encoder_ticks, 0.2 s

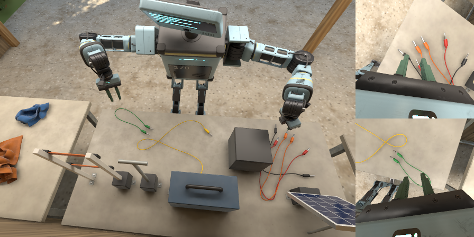R joints 63 92 -17 130 99 -86 16, 386 -383 231, 32 14 -94, 42 -91 1, 31. L joints 115 79 -89 104 72 -105 130, 420 550 128, -10 37 -92, 96 29 1, 31. Torso joints 424. Base. Camera 930 19 997, -50 -7 -86, -9 100 -2
2768,3091,1857,3527,3180,1067,2228,31,3352,2949,1032,3232,2870,852,3523,31,424,0,0,2048

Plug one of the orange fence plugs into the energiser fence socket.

2768,3092,1857,3527,3180,1068,2228,31,3334,2925,1035,3164,2883,843,3593,31,424,0,0,2048
